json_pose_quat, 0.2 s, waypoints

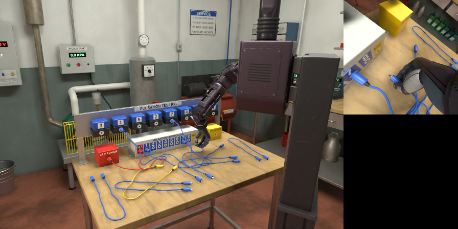R 404 -308 868, 32 24 -92, -47 -80 -37, 9, tips 13 29 104, 17 51 105, 3 50 106, -11 45 102, -23 46 92. Base. Camera -100 861 1414, 48 -83 -28, -87 -50 0
{"arm": {"position": [0.404, -0.308, 0.868], "rotation": [0.162, -0.941, 0.271, -0.123], "gripper": 0.009, "thumb": [0.013, 0.029, 0.104], "index": [0.017, 0.051, 0.105], "middle": [0.003, 0.050, 0.106], "ring": [-0.011, 0.045, 0.102], "little": [-0.023, 0.046, 0.092]}, "base": [0.000, 0.000, 0.000]}

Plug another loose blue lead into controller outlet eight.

{"arm": {"position": [0.406, -0.311, 0.868], "gripper": 0.000, "thumb": [0.015, 0.047, 0.097], "index": [0.017, 0.040, 0.102], "middle": [0.003, 0.046, 0.103], "ring": [-0.010, 0.043, 0.101], "little": [-0.023, 0.045, 0.092]}}
